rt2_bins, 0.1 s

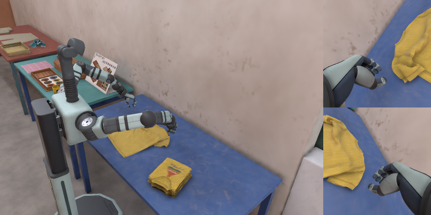R 592 -185 116, -5 10 -99, 83 56 2, 17, tips 13 26 104, 17 55 105, 4 56 105, -10 56 102. L 547 267 116, -2 -12 -99, -97 23 -1, 21, tips 13 -23 104, 18 -56 105, 3 -57 105, -11 -57 102. Base. Camera -253 -1327 1151, 48 71 -51, 83 -55 2

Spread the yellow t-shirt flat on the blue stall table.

0 125 132 121 129 126 138 246 129 136 125 128 123 126 128 125 126 128 128 128 125 124 120 128 128 128 204 127 139 131 127 122 130 128 125 129 128 128 128 128 128 128
